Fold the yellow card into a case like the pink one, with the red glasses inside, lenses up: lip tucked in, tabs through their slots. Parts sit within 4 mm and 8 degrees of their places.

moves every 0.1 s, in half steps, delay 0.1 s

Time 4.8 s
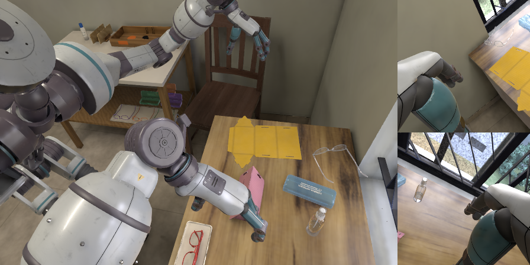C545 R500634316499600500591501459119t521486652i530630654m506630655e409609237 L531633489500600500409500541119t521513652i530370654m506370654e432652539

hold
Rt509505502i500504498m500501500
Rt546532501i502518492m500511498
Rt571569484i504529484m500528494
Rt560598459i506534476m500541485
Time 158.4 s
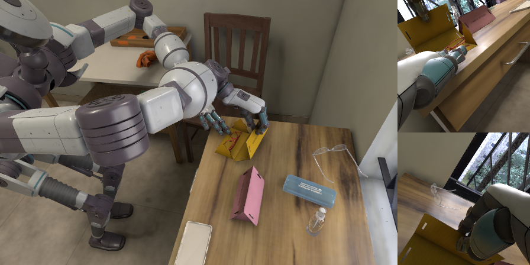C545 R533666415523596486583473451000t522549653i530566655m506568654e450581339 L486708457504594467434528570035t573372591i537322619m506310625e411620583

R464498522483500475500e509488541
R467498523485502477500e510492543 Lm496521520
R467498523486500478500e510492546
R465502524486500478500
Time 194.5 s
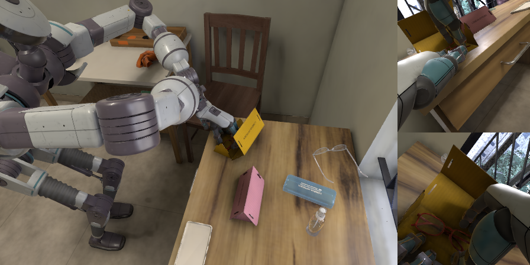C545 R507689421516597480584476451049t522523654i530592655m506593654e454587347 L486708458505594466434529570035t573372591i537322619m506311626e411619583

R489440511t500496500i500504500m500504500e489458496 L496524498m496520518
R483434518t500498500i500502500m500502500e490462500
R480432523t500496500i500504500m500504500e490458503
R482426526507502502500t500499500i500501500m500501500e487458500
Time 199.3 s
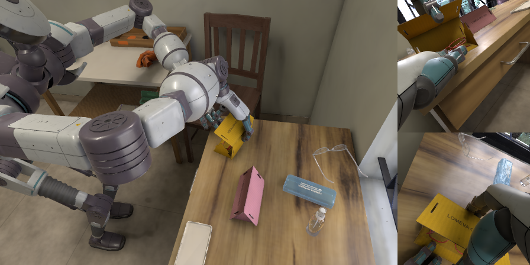C545 R511676428478597514581526447119t521489653i530628654m505628655e450590333 L486708458505594466434528570035t573372591i537322619m506310625e411619582

R481506515493500490500
R483508513494500492500
R484510512495500494500
R487508510
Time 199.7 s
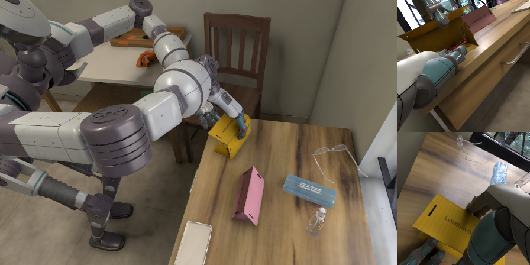C545 R506676431485598509582517446119t521489653i530628654m505629655e450588336 L486708458505594466434528570035t573372591i537322619m506311626e411619583

R495506506499500498500
R500504503
hold
hold
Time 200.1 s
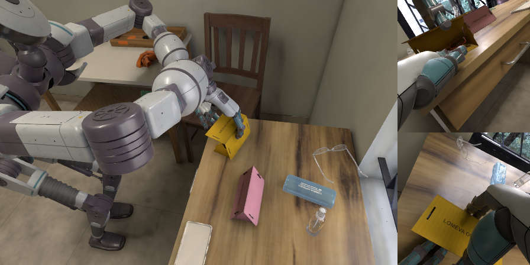C545 R505677432487599508583516446119t521489653i530628654m505629655e451588337 L486708458505594466434528570035t573372591i537322619m506311626e411619583

hold
R500504500 Lm497519517
R497504502499500498500
R494506505
R495506506499500498500
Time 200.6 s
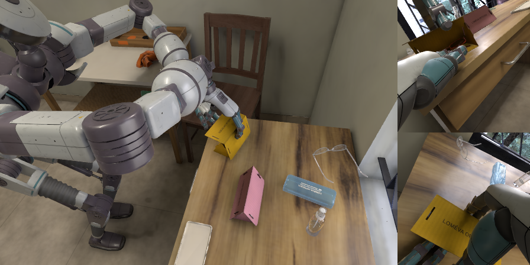C545 R504677432487599508583515446119t521489653i530628654m505629655e451588337 L486708458505594466434528570035t573372591i537322619m506311626e411619583

R495506506
R495506506499500498500e502494509 Lm496518518
R495506504e500492507
R496506505499500498500m501499500
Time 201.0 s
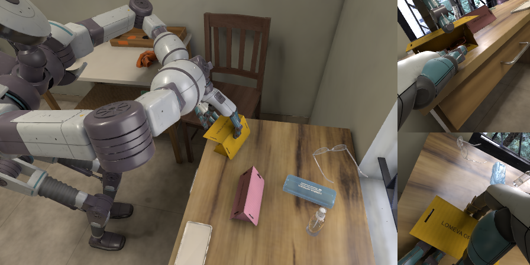C545 R503678433489599507583513446119t521489653i530628654m505629655e451588338 L486708458505594466434528570035t573372591i537322619m506310626e411619583

R498506504 Lm496517517
R500504503 Lm497517516
R500504503 Lm497517516
Ri499499501m500498500
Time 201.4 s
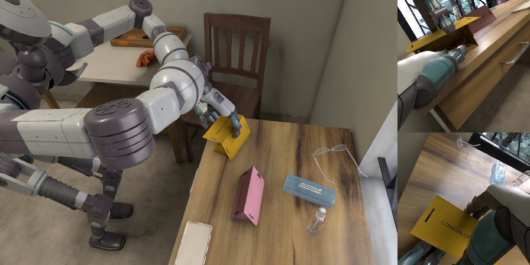C545 R502678434490599507583512445119t521488653i530629653m506630654e451587339 L486708458505594466434529570035t573372591i537322619m506310626e411619583

R501504502 Lm497518517
Ri499498501m500497500
Rt500503501i500496501m500499500
R511498494t500505502i500495502m500498501
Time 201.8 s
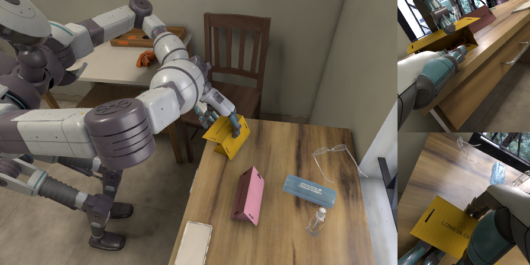C545 R502679434490599507583512446119t521489653i529629654m506629654e452587339 L486708458505594466434529570035t573372591i537322619m506310626e411619583

R519490488501500504500t500506501
R526482485502500506500t500504501i500496501 Lm496518516
R526478485504500505500
R523480485t500498499i500501499m500500499 Lm496519517
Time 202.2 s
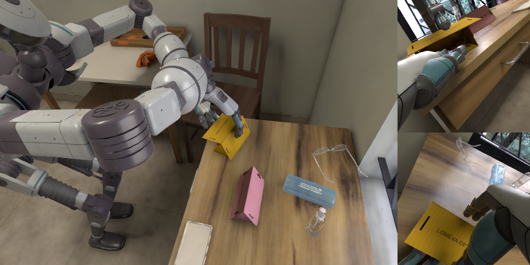C545 R505676432487599508583515446110t522495654i529623655m506628655e451587338 L486708458505594466434528570035t573372591i537322619m506310625e411619583

R521486484t500501499i500499499m500497499
R517492487i500497499m500493499
R516496488t499504500i500495500m500491500
R514500492499500498500t500505500i500495500m500490500
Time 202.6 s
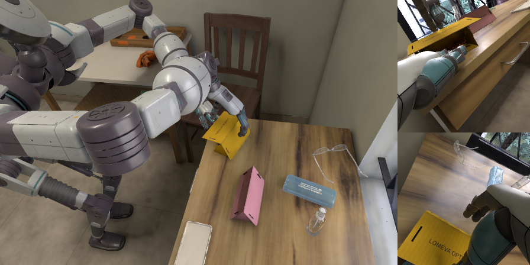C545 R509672429487599508583516446105t522496653i530620654m506622654e450586335 L486708458505594466434528570035t573372591i537322619m506310625e411619583

R512502493498500497500t500506500i500494500m500494500
R511504494i500495500m500495500e500494503
R511504494t500505500i500495500m500495500e500494503
R511504494i500494500m500495500 Lm497519518
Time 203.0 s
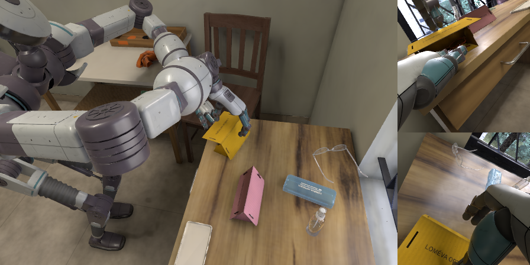C545 R511672427488599507583514446091t522502653i529614654m506614654e450585335 L486708458505594466434528570035t573372591i537322619m506310625e411619583

R511502494t500505500i500495500m500495500
R511504494i500495500m500495500
R509506496t500504500i500495500m500495500
R508508497t500504500i500495500m500495500
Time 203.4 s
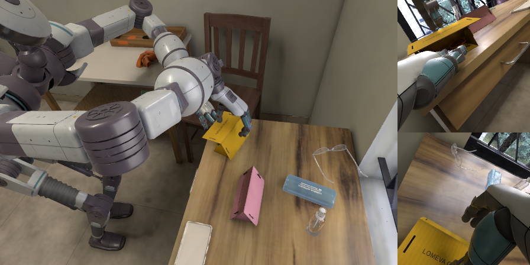C545 R512673426488599507583514446080t522507653i529608654m506608654e450585335 L486708458505594466434528570035t573372591i537322619m506310625e411619583

R504510499t500504500i500496500m500496500
Rt500504500 Lm497520518
R503506500t500499500i501500500m500500501
Rt500503500i500497500m500499500
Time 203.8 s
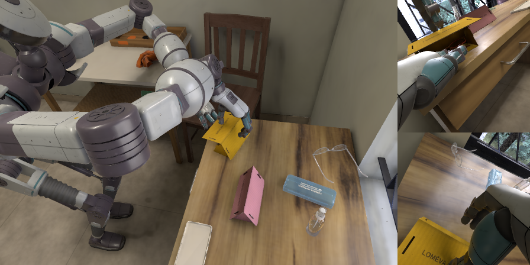C545 R513674426488599507583514446070t522512653i530602654m506603654e450586335 L486708458505594466434528570035t573372591i537322619m506310625e411619583

Rt500501500i500499500
Ri500499500 Lm497519518
Rt500501500i500501500 L497518500
L498512501
L498506501
L498506501
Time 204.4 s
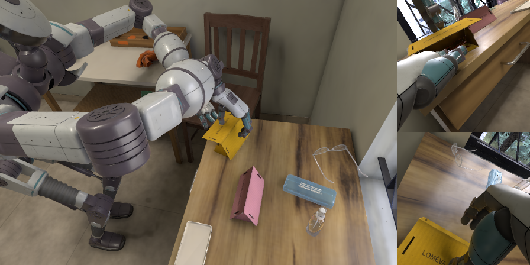C545 R513674426488599507583514446068t522513653i530601654m506602654e450586335 L486707458504594467434528570034t573372591i537322619m507311627e411619583

L497508500
Lm497516515
Lm497515514
hold
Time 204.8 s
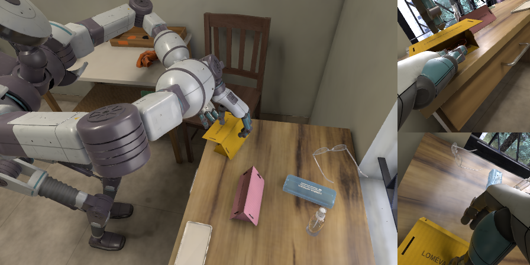C545 R513674426488599507583514446068t522513653i530602654m506602654e450586335 L486706458503595468434526570033t573372591i537322619m506313629e411617582

Lm497516514
L498512501
L498510501m497515513
L497510502
L497510502m497513511
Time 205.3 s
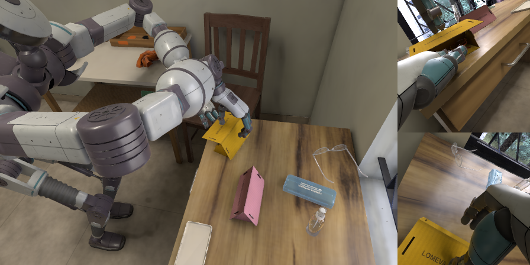C545 R513674426488599507583514446068t522513653i530602654m506602654e450586335 L487706458503595468434525570033t573372591i537322619m506314630e412617582

L497508502m497511510
Lm497510509
L496508501m498509508
L497506502m498508507
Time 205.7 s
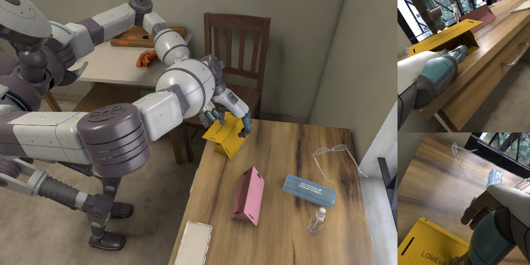C545 R513674426488599507583514446068t522513653i530602654m506602654e450586335 L486705458502595469434524571033t573372591i537322619m506314630e412616582

L497504502m498507507
L498502501
L498500501m498506506
L498500501m499505505
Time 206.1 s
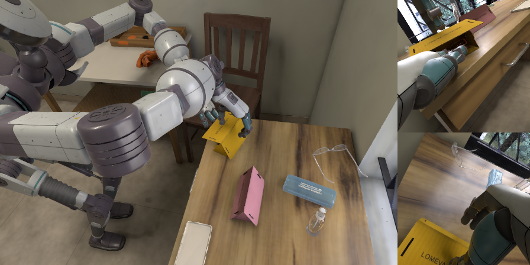C545 R513674426488599507583514446068t522513653i530602654m506602654e450586335 L486705458501595469433523571033t573372591i537322619m505314630e412616582

L497500502
L495498504m499504503
L495498504m499503503
L495498504m500502502
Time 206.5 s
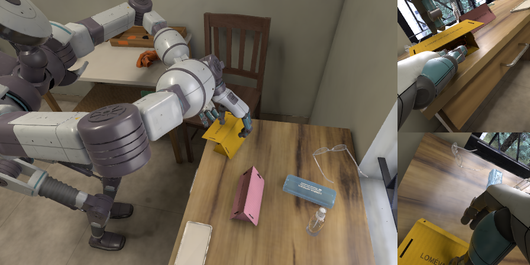C545 R513674426488599507583514446068t522513653i530602654m506602654e450586335 L486704459500595470433522571032t573372591i537322619m505316631e411615583

L494498505m500501501
L492498506m501500500
L488498507m500499499
L484498509m500498498
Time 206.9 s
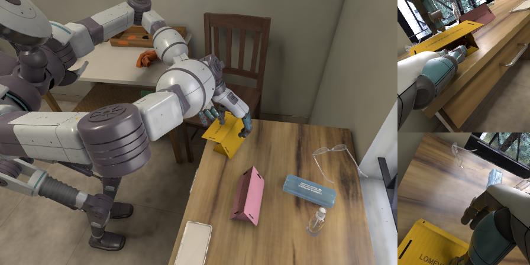C545 R513674426488599507583514446068t522513653i530602654m506602654e450586335 L484703460499596471433521571033t573372591i537322619m506315631e410615583

L480498513m500498497
L477498515m500497497
L476498521m501497497
L477496525
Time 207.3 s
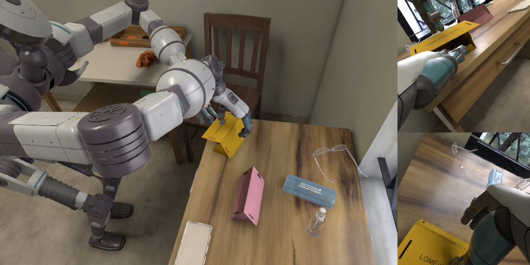C545 R513674426488599507583514446068t522513653i530602654m506602654e450586335 L481703462499596471433521571034t573372591i537322619m506313628e406615586

L474492542e454488522
L472488559e438484530
L485478572502504499500
L501476577503508500500
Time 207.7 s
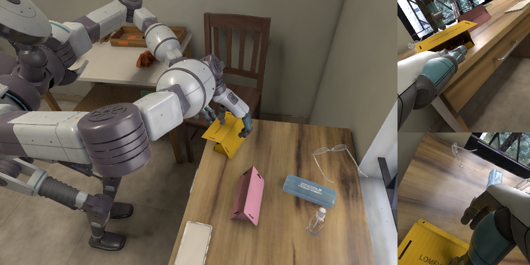C545 R513674426488599507583514446068t522513653i530602654m506602654e450586335 L476702469499596471433521571035t573372591i537322619m507310626e396613591

L526470573504518499500
L543470566506526498500
L553470560506530498500
L553470555507530500500
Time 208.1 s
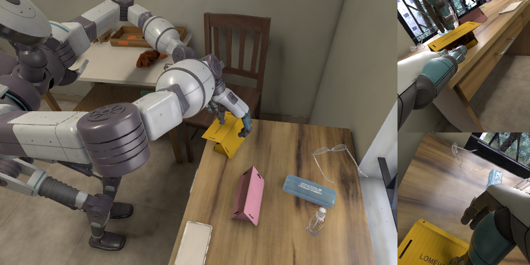C545 R513674426488599507583514446068t522513653i530602654m506602654e450586335 L478695486498596474442520579035t573372591i537322619m507310626e388612594

L541476544506526498500
L529484531506518498500
L515492516
hold
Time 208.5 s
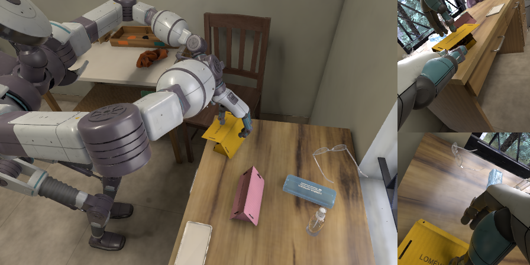C545 R513674426488599507583514446068t522513653i530602654m506602654e450586335 L487690495495597478457518589035t573372591i537322619m507310626e392613593

L500500500500502500500
hold
L500502500500500500500
hold
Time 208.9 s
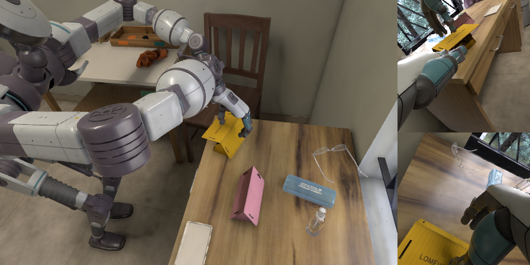C545 R513674426488599507583514446068t522513653i530602654m506602654e450586335 L487690496495597478459518589035t573372591i537322619m507310626e392613593

R498504501500498500500 L500500500
R498508504
R498516504500498500500
R498518504500498500500
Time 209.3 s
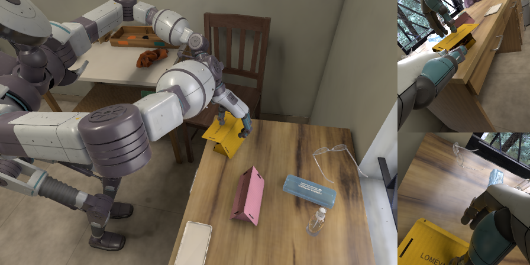C545 R513675427488599507583514447068t522513653i530602654m506602654e450587335 L487690496495598478458518589035t573372591i537322619m507310626e392613593

R498520504
R500518503
R498518501
R497518500499500498500t500501500
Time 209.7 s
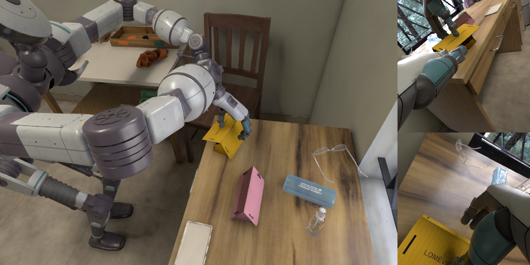C545 R512679427488599507584514447068t522514653i530602654m506602654e451589335 L487690496495598478458518589035t573372591i537322619m507310626e392613593

R497518500498500497500t499501500e502500506
R497518502498500497500
R497516502499500496500
R497518502498500497500
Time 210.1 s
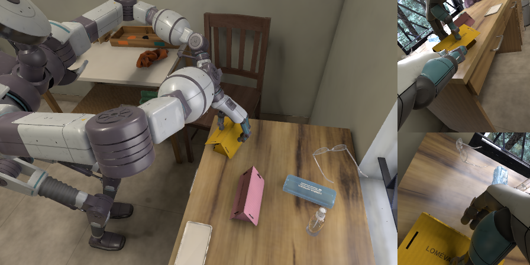C545 R512683427490599506584512447067t521514653i530602654m506602654e451590337 L487690496495597478458518589035t573372591i537322619m507310626e392612592

R498514501498500497500
R498510501498500497500
hold
hold
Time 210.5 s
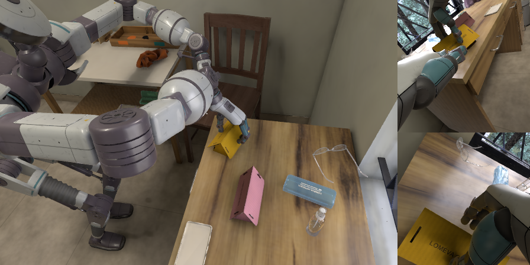C545 R511685428492600504584509447067t521514653i530602654m506602654e452591337 L487690496495597478458518589035t573372591i537322619m507310626e392612592

Rt501500499
hold
hold
hold
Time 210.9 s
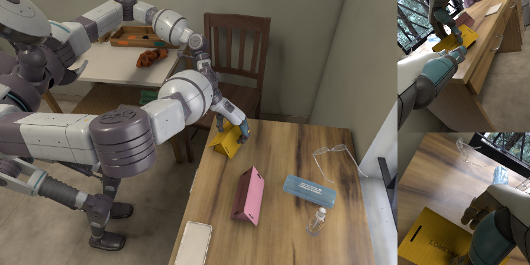C545 R511685428492600504584509447067t521514653i530602654m506602654e452591338 L487690496495597478458518589035t573372591i537322619m507310626e392612592

R500498500
Rt500501501
R498498501
hold
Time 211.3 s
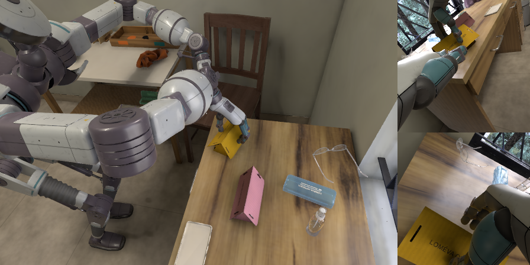C545 R511685428492600504584509447067t521514653i530602654m506602654e452591337 L487690496495597478458518589035t573372591i537322619m507310626e392612592

R500500500
hold
R500502500
R498506501498500497500
R497510502498500494500t500499500
R494514505497500492500
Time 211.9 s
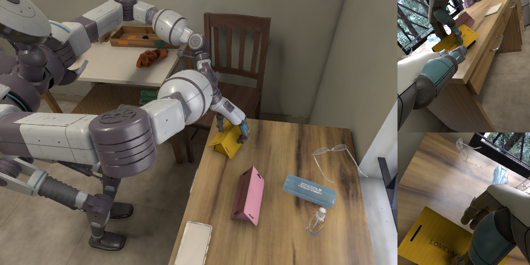C545 R511685428493600504584508447066t522515653i530602654m506602654e452591338 L487690496495598478458518589035t573372591i537322619m507310626e392612592

R494516505494500492500
R495518504494500492500
R497516502
R502514499498500497500e502500506
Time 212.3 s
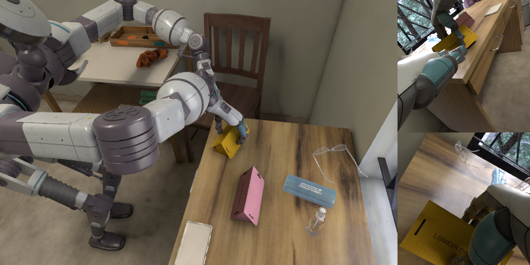C545 R510688428497600501585503447067t521514653i530602654m506602654e453592340 L487690496495598478458518589035t573372591i537322619m507310626e392612592

R503512498
R505512496
R503510498t500501500
R503510498
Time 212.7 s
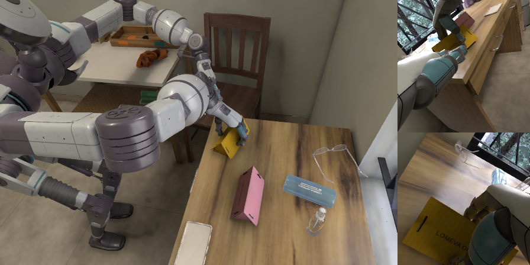C545 R511690428499600500585500447068t521513653i530602654m506602654e453593341 L487690496495598478458518589035t573372591i537322619m507310626e392612592

hold
Rt500502500
hold
Rt500503500
hold
R502506499t500501500i500496500m500497500
R502510499i500495500m500495500
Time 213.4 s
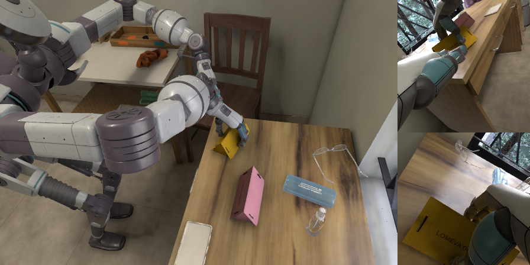C545 R511691428499600500585501447068t521513653i530602654m506602654e453593341 L487690496495598478458518589035t573372591i537322619m507310626e392612593

R502512499t500505500i500498500m500499500
Rt501508500i500498500
R499510498
R500512500
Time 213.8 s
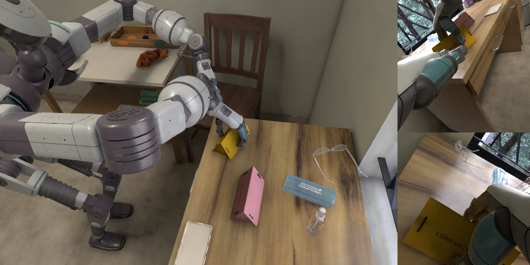C545 R511692428500600500585500447066t521514653i530600654m506600654e453594341 L487690496495598478458518589035t573372591i537322619m507310626e392612592

R500512500m500499500
R500512500
hold
R500514500
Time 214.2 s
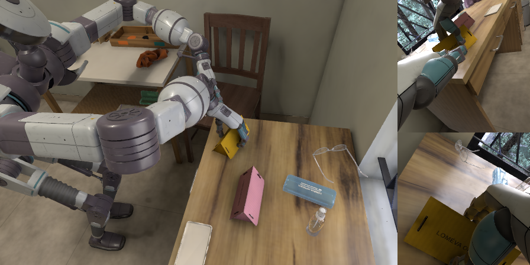C545 R511692428500600499585500447065t521515653i530600654m506601654e453594341 L487690496495598478458518589035t573372591i537322619m507310626e392612592

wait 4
R499514498
hold
hold
R500514500
hold
hold
hold
R500516500
R500518500
hold
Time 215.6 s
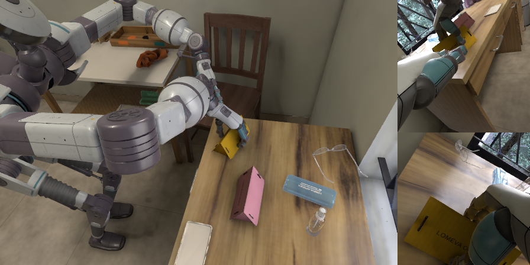C545 R511692428500600499585500447065t521515653i530600654m506601654e453594341 L487690496495598478459518589035t573372591i537322619m507310626e392612592

hold
hold
R499518498
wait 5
R500520500
hold
R499522498
hold
hold
hold
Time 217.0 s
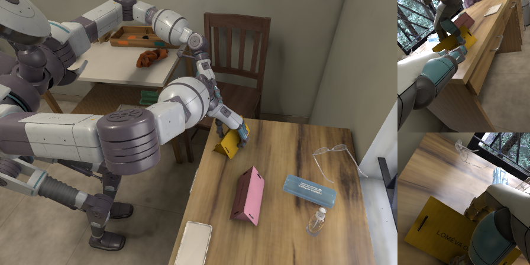C545 R511692428500600500585500447066t521515653i530601654m506601654e453594341 L487690496495598478459518589035t573372591i537322619m507310626e392612593

R500522500
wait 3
R499524498
hold
hold
R502504499t500504500m500499500
R500506500t500501500i500499500
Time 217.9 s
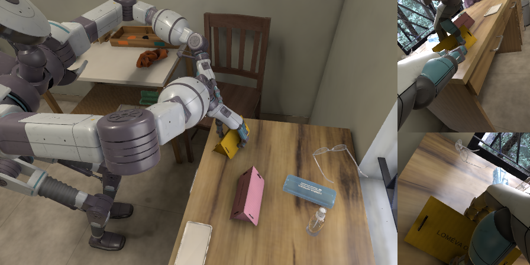C545 R511693428500600500585500447066t521514653i530601654m506601654e453595341 L487689496495598478459518589035t573372591i537322619m507310626e392612593

R500506500t500499500i500501500m500500499
R497498500m500501500
R499488498t500499500i500501500m500501500
R500472500i500501500m500501500
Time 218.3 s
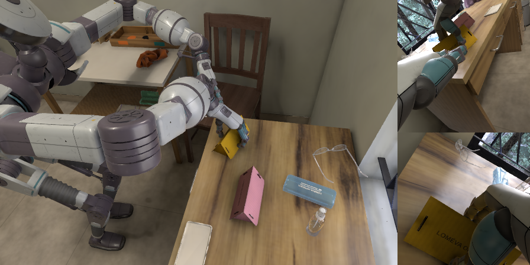C545 R511692428500600499585500447068t521513653i530602654m506602653e453595341 L487690496495597478458518589035t573372591i537322619m507310626e392612593

R500448500t500497500i500504500m500503500e492464493
R497428500t500494500i500507500m500507500e491454492
R490418497499498498500t500491500i500509500m500510501e485450484
R475422494499494498500t500492500i500507500m500508501e481450475
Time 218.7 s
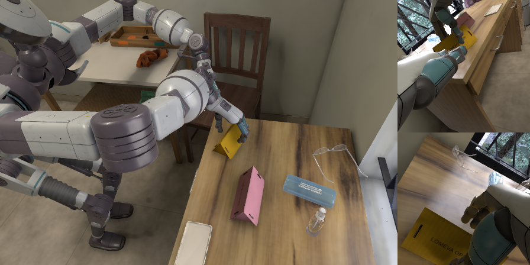C545 R511683427500600500585500447075t521510653i530606654m506606654e452588339 L487690496495597478458518589035t573372591i537322619m507310626e392612592

R452430486498490494500i500504500
R430440478497484492500
R413450471496480491500e463458442
R406454469496480491500e460456445
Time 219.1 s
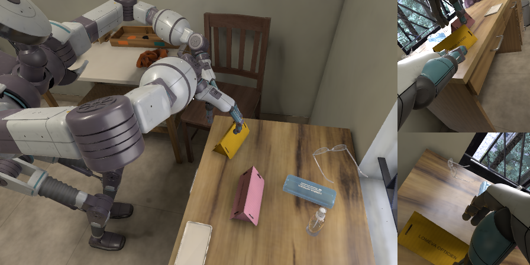C545 R502668425504600498588496453090t521502653i530613655m506613655e447579332 L487690496495597478458518589035t573372591i537322619m507310626e392612592

R407456471494480492500e460460445
R414462473495480494500e461464452
R434470480496486495500e470474460
R455482487498490497500e480486477
